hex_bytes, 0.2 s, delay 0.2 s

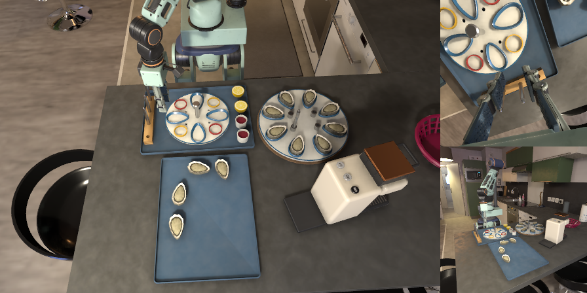R -202 811 701, 1 100 -1, -11 -1 -99, 36. Base. Camera 973, -1 84 54, 100 1 0

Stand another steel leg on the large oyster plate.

6D581F8068077F7828BD4800800800
